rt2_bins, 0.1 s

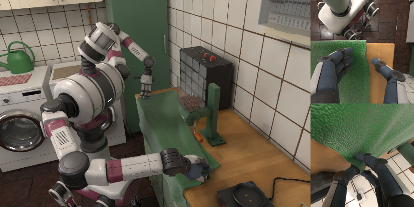R 739 -89 920, 33 65 -68, -57 71 41, 0, tips 0 -4 145, 23 -6 143, 0 13 149, -23 -5 143. L 132 440 906, -12 -30 -95, -66 74 -15, 47, tips 0 33 145, 23 -31 147, 0 -31 147, -23 -32 147. Camera 920 -774 1640, -43 76 -49, 88 47 -6

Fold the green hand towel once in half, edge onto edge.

0 128 128 128 128 128 128 255 128 128 128 128 128 128 128 128 128 128 128 128 128 127 126 128 130 128 170 128 126 128 128 129 128 128 129 128 128 129 128
